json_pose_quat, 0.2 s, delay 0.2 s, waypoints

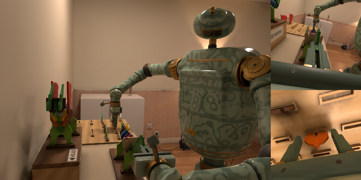R 337 -548 34, 0 -1 -100, -17 -99 1, 68. L 462 144 160, -17 -98 1, -98 17 0, 6. Base. Camera 745 693 428, -40 -91 -12, -92 40 4
{"right": {"position": [0.337, -0.548, 0.034], "rotation": [0.003, 0.997, -0.083, 0.000], "gripper": 0.068}, "left": {"position": [0.462, 0.144, 0.160], "rotation": [0.544, 0.451, -0.539, 0.457], "gripper": 0.006}, "base": [0.000, 0.000, 0.000]}

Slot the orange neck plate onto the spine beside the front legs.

{"right": {"position": [0.337, -0.549, 0.028], "rotation": [0.000, 0.996, -0.087, 0.004]}, "left": {"rotation": [0.545, 0.451, -0.539, 0.458], "gripper": 0.000}}
